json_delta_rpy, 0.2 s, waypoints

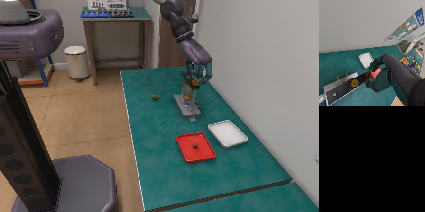R 586 -118 162, 0 0 -100, 61 -79 0, 32, tips 15 23 124, 24 70 125, 6 70 125, -10 40 66, -21 39 59. Base. Camera 306 -677 485, 21 78 -59, 97 -23 5

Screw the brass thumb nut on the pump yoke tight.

{"arm": {"position": {"x": 0.1, "y": 0.5, "z": 0.6}, "rotation": {"roll": 0.0, "pitch": -0.4, "yaw": 0.4}, "thumb": {"thumb_x": -0.8, "thumb_y": 0.3, "thumb_z": 0.1}, "index": {"index_x": 0.0, "index_y": -0.1, "index_z": 0.0}, "middle": {"middle_x": 0.0, "middle_y": -0.1, "middle_z": 0.0}, "ring": {"ring_x": -0.1, "ring_y": 0.0, "ring_z": -0.1}, "little": {"little_x": 0.4, "little_y": 0.0, "little_z": 0.1}}, "base": {"forward": 0.0, "left": 0.2, "turn_left": 0.0}}
